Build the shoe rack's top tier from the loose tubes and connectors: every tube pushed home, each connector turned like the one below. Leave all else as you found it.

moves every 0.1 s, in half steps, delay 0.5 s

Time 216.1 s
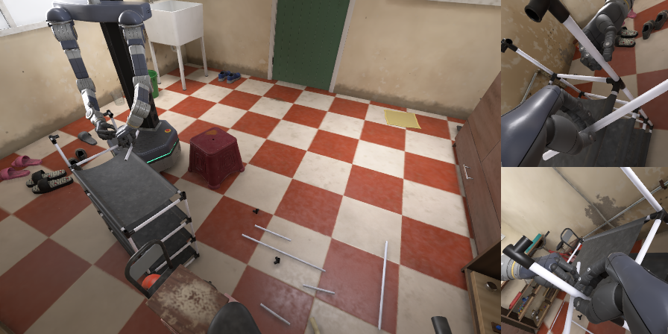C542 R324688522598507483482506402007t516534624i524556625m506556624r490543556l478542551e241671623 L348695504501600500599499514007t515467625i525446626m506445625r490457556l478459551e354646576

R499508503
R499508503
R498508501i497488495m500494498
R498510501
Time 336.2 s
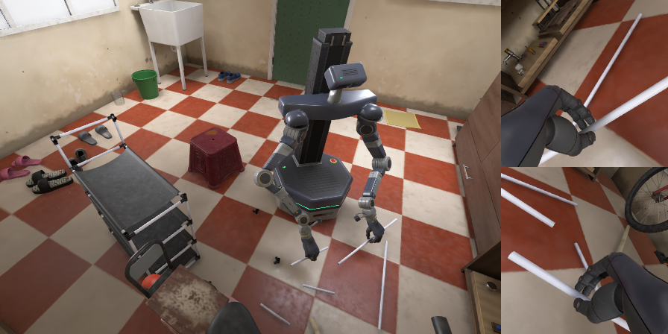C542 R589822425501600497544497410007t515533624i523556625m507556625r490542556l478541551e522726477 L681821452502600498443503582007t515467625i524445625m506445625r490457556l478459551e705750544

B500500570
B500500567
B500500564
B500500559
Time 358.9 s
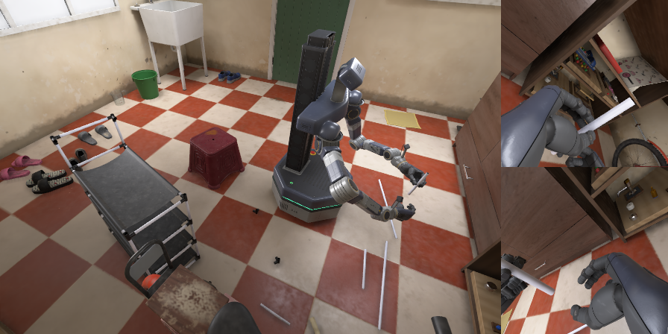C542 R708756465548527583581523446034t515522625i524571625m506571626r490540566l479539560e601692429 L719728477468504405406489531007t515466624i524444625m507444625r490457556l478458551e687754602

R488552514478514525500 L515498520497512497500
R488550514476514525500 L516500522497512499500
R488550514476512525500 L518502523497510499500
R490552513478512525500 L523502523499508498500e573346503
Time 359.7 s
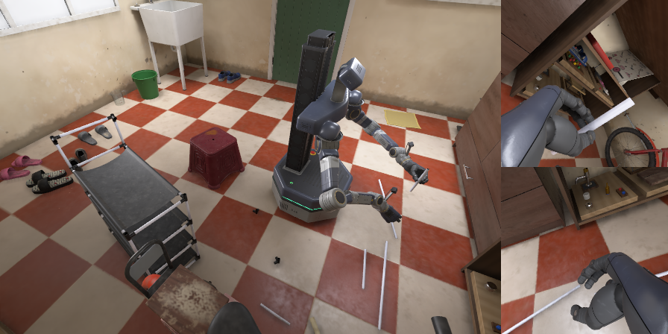C542 R703780470545569557558526423034t515522625i524571625m506571626r490540566l479539560e596714433 L724728484455501411411493545007t516466624i524444625m507444625r490457556l478458551e711728617

R490552513478512525500 L515498520497512497500
R491552515476512525500 L518498521497512497500
R491554515476514525500 L518500521497512497500
R491554515478514525500e568526547 L517500519497512497500
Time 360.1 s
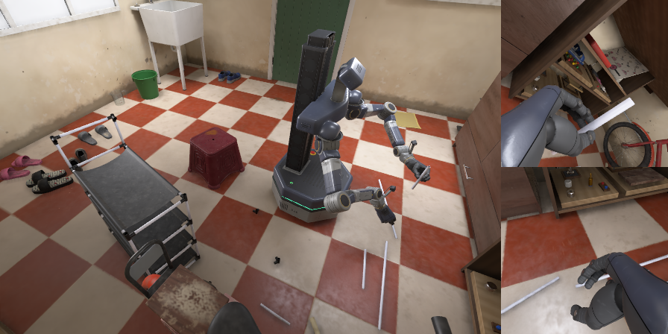C542 R701793472535585540546522414034t515522625i524571625m506571626r490540566l479539560e605722437 L729728489450500414414495550007t516466624i524444625m507444625r490457556l478458551e723700617

R491554515478512525500e566522552 L515498520497510499500
R491554515478512525500e563524560 L515498520497510499500
R494540511482510519500 L513498516497508499500
R496520506 L505498507499504498500
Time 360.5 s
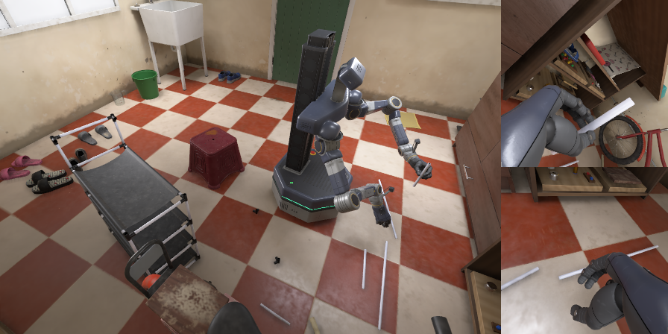C542 R698805475521595522534514407034t515522625i524571625m506571626r490540566l479539560e619727444 L732728494442499418418498558007t516466624i524444625m507444625r490457556l478458551e725690614

L498498501499502498500
hold
R500498500500500500500 L500500500
hold
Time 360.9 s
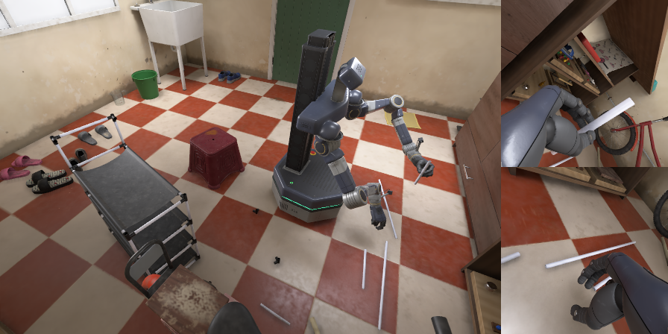C542 R696817477504600504523503403034t515522625i524571625m506571626r490540566l479539560e633733455 L736728498436498424424500564007t516466624i524444625m507444625r490457556l478458551e726686612

B500500499
B500500495
B500501489
B499501483
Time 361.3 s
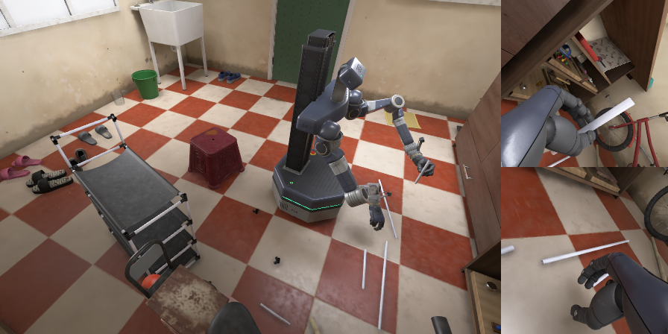C542 R695820478500600500520500402034t515522625i524571625m506571626r490540566l479539560e636734459 L736728499434498425425501566007t516466624i524444625m507444625r490457556l478458551e726686611

B499501478
B499501472
B499502466
B499503461
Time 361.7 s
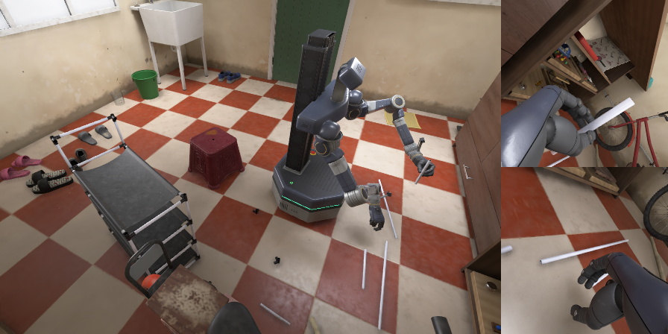C542 R694820477500600500520500402034t515522625i524571625m506571626r490540566l479539560e635734459 L736728498433498425425501567007t516466624i524444625m507444625r490457556l478458551e726686611

B499503457
B499503452
B498503446
B498503442
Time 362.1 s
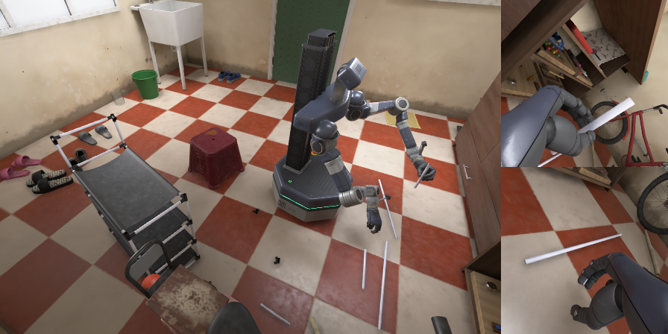C542 R688820471500600500512500401034t515522625i524571625m506571626r490540566l479539560e629734458 L731728489428498431431501572007t516466624i524444625m507444625r490457556l478458551e729686603

R500498500 Lt502481493m499507497 B498503438
B498504435
B498504431
B498504427
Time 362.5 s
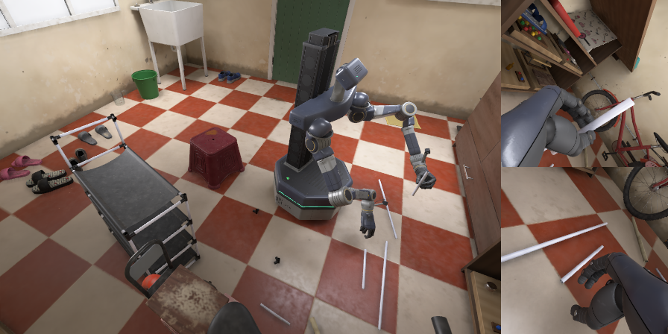C542 R675820463500600500498500400034t515522625i524571625m506571626r490540566l479539560e616734457 L720728474419498442441501581007t516466624i524444625m507444625r490457556l478458551e734686588

B498504424
L498498501 B497505422
B497505421
B498505419
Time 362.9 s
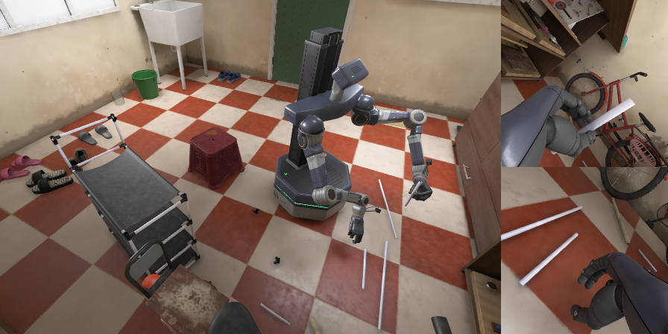C542 R655820453500600500479500402034t515522625i524571625m506571626r490540566l479539560e596734459 L702728456409498458458501591007t515466624i524444625m506443625r490457556l478458551e738686566

B498505417
B498505415
B497505415
B497505415
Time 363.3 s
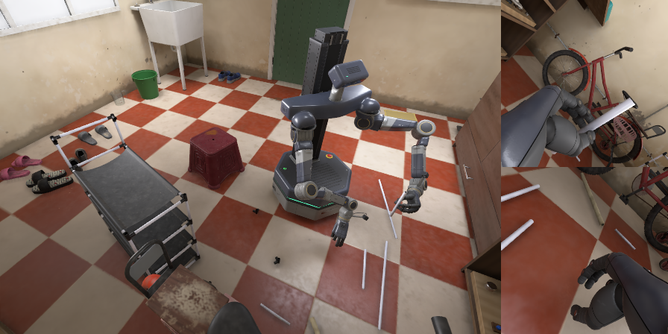C542 R633820448500600500460500409034t515522625i524571625m506571626r490540566l479539560e574734467 L679728441403498478478501597007t515466624i524444625m506443625r490457556l478458551e736686539

B497505415
B498505415
B498505417
B498504418
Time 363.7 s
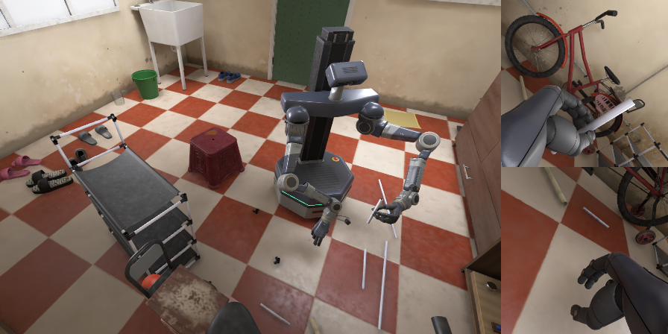C542 R601820448500600500435500424034t515522625i524571625m506571626r490540566l479539560e553734481 L644728429400498506506501600007t515466624i524444625m506443625r490457556l478458551e727686509

B498504420
B498504422
B497505424
B497505427
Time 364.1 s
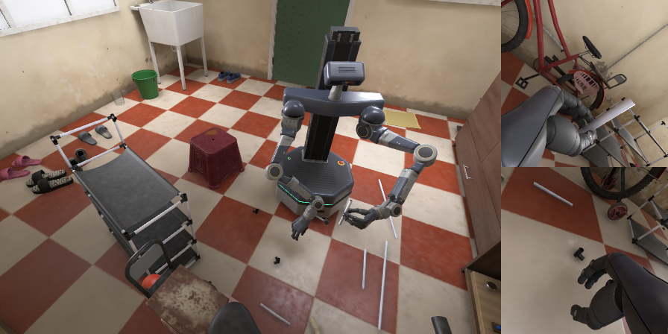C542 R576820455500600500420500440034t515522625i524571625m506571626r490540566l479539560e535734500 L613728426404498529529501596007t515466624i524444625m506443625r490457556l478458551e711686483

B498504430
B498504434
B498503437
B498503441
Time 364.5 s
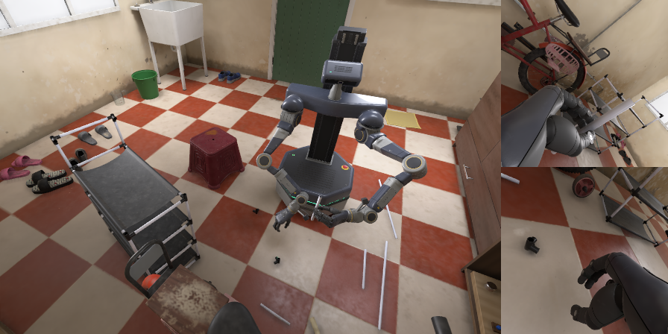C542 R549820470500600500407500464034t515522625i524571625m506571626r490540566l479539560e523734522 L577728432416498554554501584007t515466624i524444625m506443625r490457556l478458551e689686463

B499503446
B499503451
B499503456
B498502460
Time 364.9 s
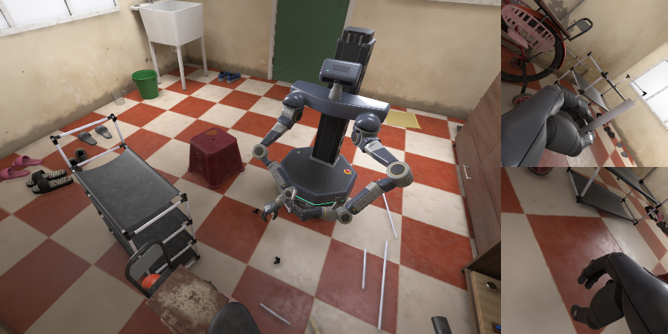C542 R532820486500600500401500485034t515522625i524571625m506571626r490540566l479539560e517734544 L552728444429498570570501571007t515466624i524444625m506443625r490457556l478458551e667686450

B499502465
B499502471
B499502477
B499501482
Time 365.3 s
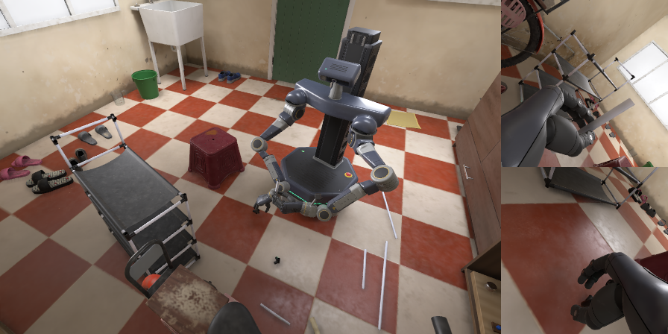C542 R523820499500600500400500499034t515522625i524571625m506571626r490540566l479539560e516734561 L536728455440498580580501561007t515466624i524444625m506443625r490457556l478458551e648686443

B500500488
B500500494
hold
hold
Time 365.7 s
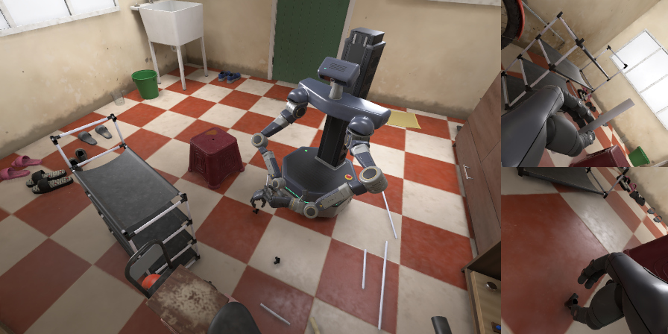C542 R516820511500600500401500511034t515522625i524571625m506571626r490540566l479539560e517734572 L524728465449498586586501551007t515466624i524444625m506443625r490457556l478458551e635686440

hold
hold
R499534507500502500500
R497568512
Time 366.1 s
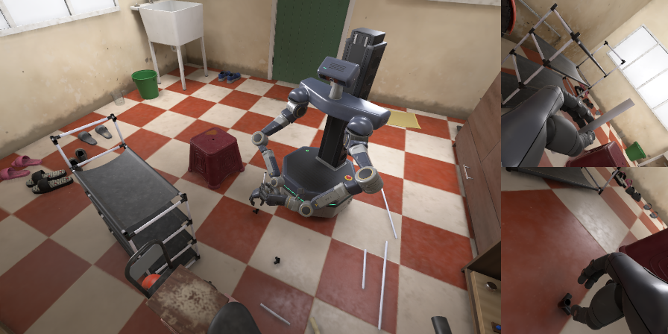C542 R515820514500600500401500514034t515522625i524571625m506571626r490540566l479539560e517734576 L521728468452498588588501548007t515466624i524444625m506443625r490457556l478458551e630686440

R498568512500502500500
R498550505e520516487
R499538503498502501500e516510487
R501530502
R501524502
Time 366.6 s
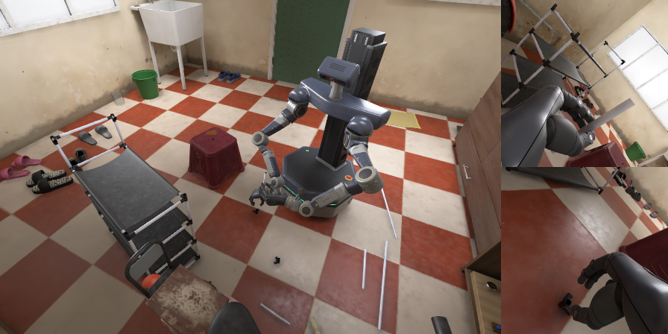C542 R515822515500600500401500515034t515522625i524571625m506571626r490540566l479539560e518736576 L521728468452498588588501548007t515466624i524444625m506443625r490457556l478458551e630686440

R498520501
R501512502
hold
R500500500
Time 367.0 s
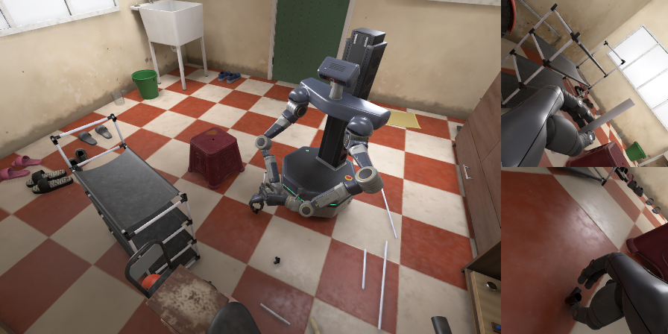C542 R514835516500600500401500516034t515522625i524571625m506571626r490540566l479539560e523740574 L521728468452498588588501548007t515466624i524444625m506443625r490457556l478458551e630686440

hold
Rt500505500i500497500m500495500
Rt500506500i500496500m500494500
Rt500506500i500496500
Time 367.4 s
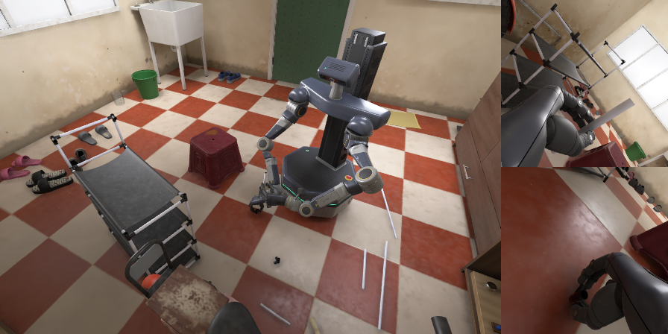C542 R514840516500600500401500516034t515522625i524571625m506571626r490540566l479539560e526742573 L521728468452498588588501548007t515466624i524444625m506443625r490457556l478458551e630686440

Rt500505500i500496500m500494500
Rt500505500i500496500m500494500
Rt500505500i500496500m500494500
Rt500505500i500496500m500494500
Rt500505500i500495500m500494500
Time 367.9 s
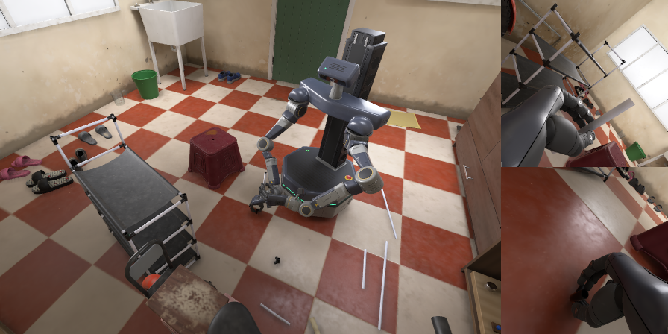C542 R514840516500600500401500516025t515527625i524568625m506566626r490540566l479539560e526742573 L521728468452498588588501548007t515466624i524444625m506443625r490457556l478458551e630686440

Rt500500499m500499499
Ri500495500
Ri500495500
Ri500495500
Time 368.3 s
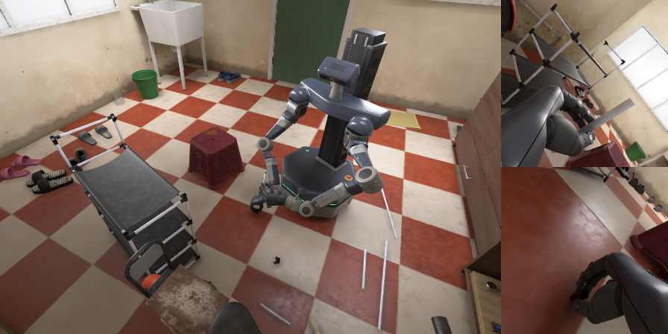C542 R514840516500600500401500516015t515532625i524563625m506560626r490540566l479539560e526742573 L521728468452498588588501548007t515466624i524444625m506443625r490457556l478458551e630686440

Ri500495500
Rt500509498i499497498m500496498l500500499
Rt501516495i498495497m499493497r500500497l500500497
hold
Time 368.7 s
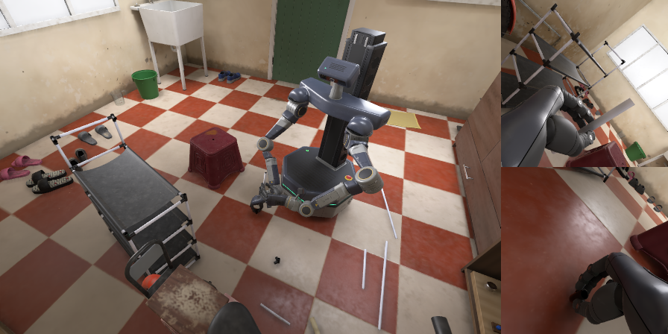C542 R514840516500600500401500516012t515531624i524558625m506559626r490540566l479539560e526742573 L521728468452498588588501548007t515466624i524444625m506443625r490457556l478458551e630686440

Rt502516495i498493498m499492497r500500497
Rt502516495i498492497r500500497l501501497
Rt502515495
Rr500500497
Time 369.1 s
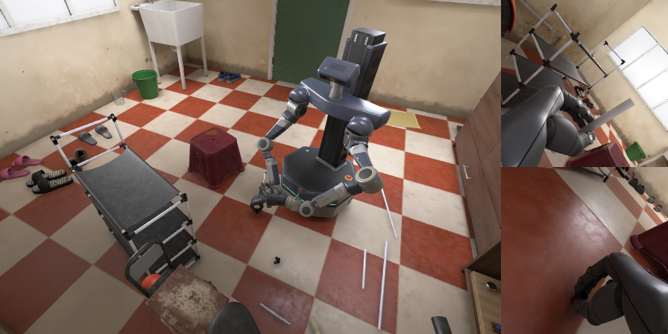C542 R514840516500600500401500516011t515531624i524555626m506559625r490540566l479539559e526742573 L521728468452498588588501548007t515466624i524444625m506443625r490457556l478458551e630686440

Rr500501497l500500498
hold
Rm500492496r500501497l500500498
hold
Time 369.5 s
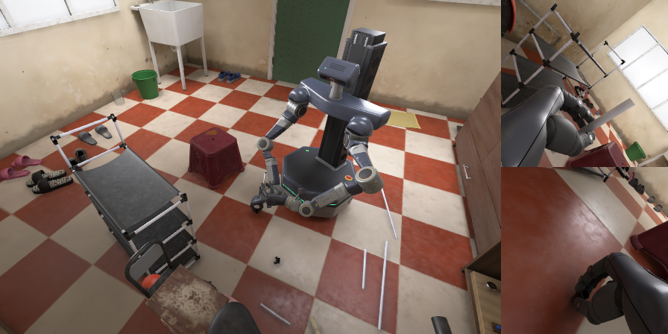C542 R514840516500600500401500516008t515534624i523556625m506559625r490540562l479539555e526742573 L521728468452498588588501548007t515466624i524444625m506443625r490457556l478458551e630686440

hold
R500484500r500501499l500501499 L495496498
R500468500 L489496494
R499450498e474480511 L486494493
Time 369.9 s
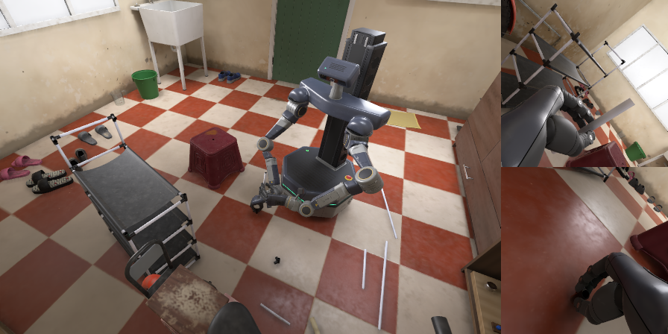C542 R514840516500600500401500516008t515534624i523555625m506558625r490540558l479540553e526742573 L521728468452498588588501548007t515466624i524444625m506443625r490457556l478458551e630686440

R497434497t501515495r499502499l500501499e469474513 L487494495
R493424494503496501500t501517494i499492497m500491496e468472512 L487494495
R491424489503490503500t501519493i499491496m500490495e469470504 L486496493500502500500e490508502
R485426480506480508500t501522492i498490496m500489495e471464493 L486494493e492512501
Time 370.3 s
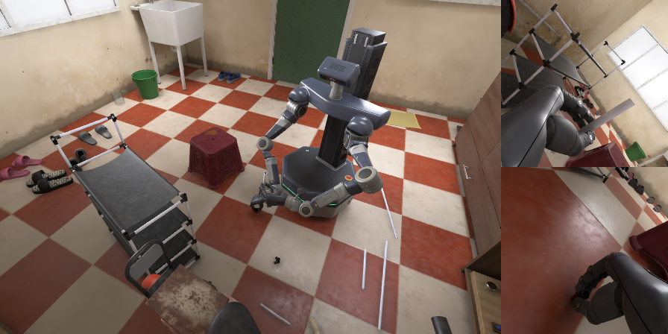C542 R514837516500600500401500516008t515534624i523555625m506558625r490541557l479540552e525741573 L520728467452498588588501548007t515466624i524444625m506443625r490457556l478458551e630686440

R480426474510472513500t501523491e474458485 L486494493e494510501
R478424468511468515500t501519493i498492497m499490495e476454480 L487494495
R474426465511468515500t501515495i499493498m499492496e476452480 L487496495
R474426465511468515500m499491496e477450482 L486496493
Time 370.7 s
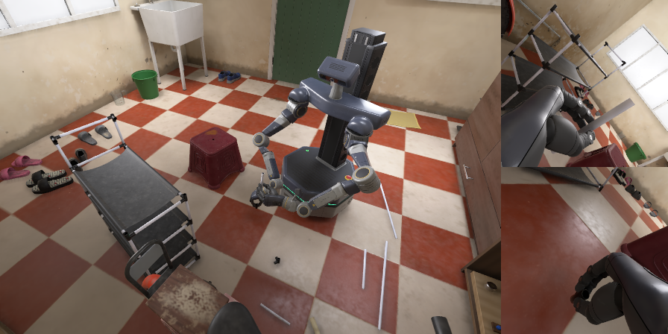C542 R513823515499600501401499514008t515534624i523555625m506558625r490543556l478542551e519736576 L517727466452498588588501548007t515466624i524444625m506443625r490457556l478458551e627686440

R474426465511468515500e478448483 L486494493
R474424465511468515500e479448487 L489494494
R475426467510468513500e481446491 L487494495
R475426467510468513500e482444493 L486494493
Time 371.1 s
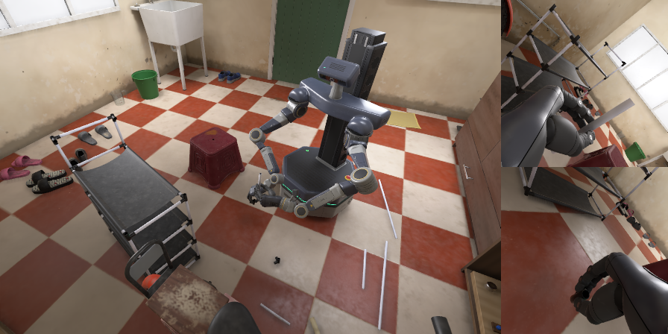C542 R509809510490599505401490496008t515534624i523555625m507558625r490543556l478542551e513727574 L515726464453498588588501547007t515466624i524444625m506443625r490457556l478458551e626688440

R473426468511468515500e483444496 L487496495500502500500
R473426468509466516500e485444500 L487496495
R472426466509468516500e487444501 L487494495
R473426468511468515500e488440503 L488494492
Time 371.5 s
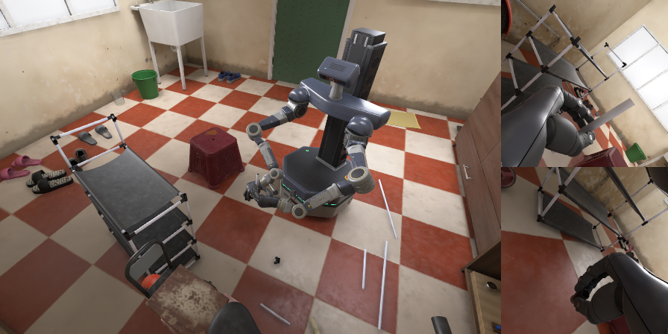C542 R502790502476596510408480468008t515534624i524555625m506558625r490543556l478542551e508716570 L511725462453498588588501547007t515466624i524444625m506443625r490457556l478458551e623688441

R473426468511468515500e490442507 L488494492
R473426468510468513500e491442510 L487494495i497511495
R475426467510468513500e494446511 L487494495
R474426470509468516500e497444512 L487496495
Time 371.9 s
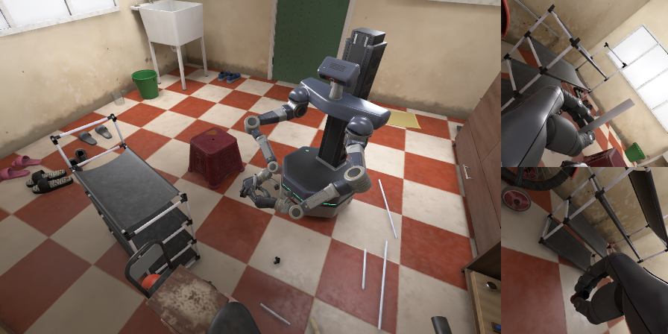C542 R497776495464593510419474447008t515534624i524555625m506558625r490543556l478542551e504703569 L508724461454498589589501546007t515466624i524444625m506443625r490457556l478458551e619688442

R472426471509466516500t501517494i498493497m500490495 L488496492
R474428470511466515500t501515495i498494497m500491496 L486496493500502500500t503479492i498512495m499509496
R474430470510470513500t501516494i498493497 L487494495
R484456483506482508500t501519493i498492497m499489495e503468507 L493496499
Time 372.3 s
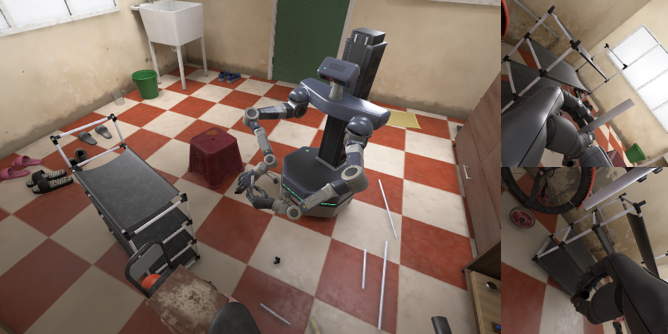C542 R490760488452587507438472427008t515534624i524555625m506558625r490543556l478542551e502690570 L506724459454498589589501546007t515466624i524444625m506443625r490457556l478458551e616688443

R496484495t501517494i499493497m499490495
Rt501515495m499491495
hold
Ri499494498m500491496
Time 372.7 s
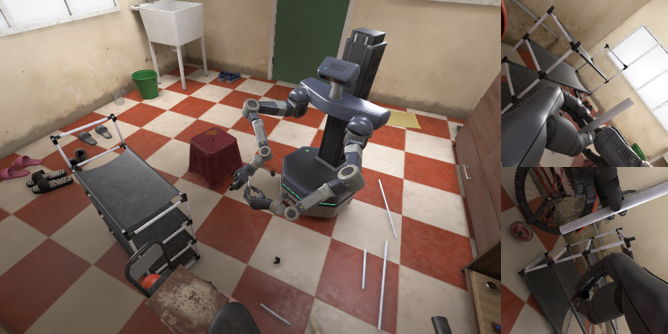C542 R484742480440580499465473411008t515534624i523555625m507558625r490543556l478542551e502678573 L502723457455498589589501545007t515466624i523444625m506443625r490457556l478458551e613688444

hold
hold
hold
hold
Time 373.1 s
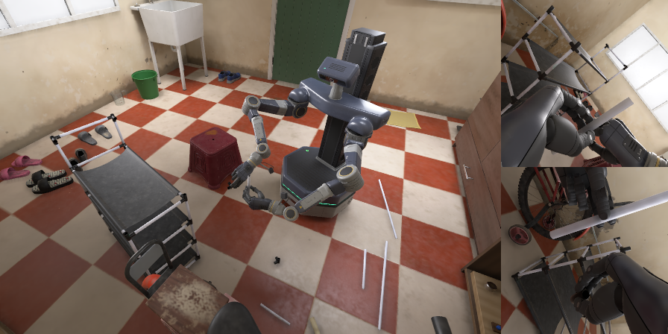C542 R482738478438579498470474408007t515534624i524555625m506558625r490543556l478542551e502674574 L502723457455498589589501545007t515466624i523444625m506443625r490457556l478458551e612689444

R499496503 L500496500
R499488503e498492501 L500488500e496490502
R501476502e500478500 L501476502e496478502
R503466501e500468500 L503464501e498468501
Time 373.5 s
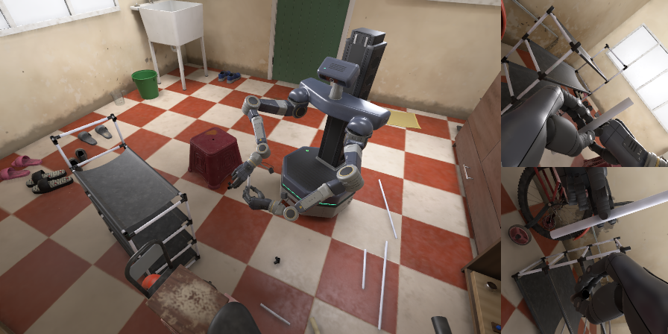C542 R482738478438579497470473408007t515534624i524554625m507559625r490543556l478542551e502674574 L502723457455498589589501545007t515466624i523444625m506443625r490457556l478458551e612689444

R503458501e500462500 L501456502e500462500
R500446500e501454502 L500444500e500454500
R500454500e500460500 L501454502e500460500
R501458502e500462500 L503458501e498462501
R501462502e500464500 L501462502e498464501
